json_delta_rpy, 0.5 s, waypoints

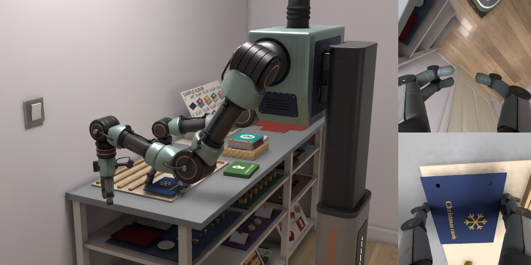R 592 -109 24, 0 0 -100, 100 5 0, 126, tips 0 -73 145, 12 77 146, -12 75 146. L 549 258 112, 0 0 -100, -70 72 0, 35, tips 0 27 130, 12 -25 130, -12 -25 131. Base. Camera -459 1395 741, 50 -83 -26, -86 -51 0

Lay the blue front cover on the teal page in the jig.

{"right": {"position": {"x": 0.0, "y": 0.2, "z": 0.0}, "grip": 0.88, "thumb": {"thumb_x": 0.0, "thumb_y": -1.1, "thumb_z": 0.3}, "index": {"index_x": 0.0, "index_y": -5.3, "index_z": 0.9}, "middle": {"middle_x": 0.0, "middle_y": -8.4, "middle_z": 1.0}}, "left": {"position": {"x": 0.1, "y": -0.1, "z": 0.0}, "grip": 0.27, "thumb": {"thumb_x": 0.0, "thumb_y": 0.6, "thumb_z": 0.0}, "index": {"index_x": 0.0, "index_y": -0.1, "index_z": -0.1}, "middle": {"middle_x": 0.0, "middle_y": -0.7, "middle_z": -0.1}}, "base": {"forward": 0.1, "left": -0.2, "turn_left": 0.0}}
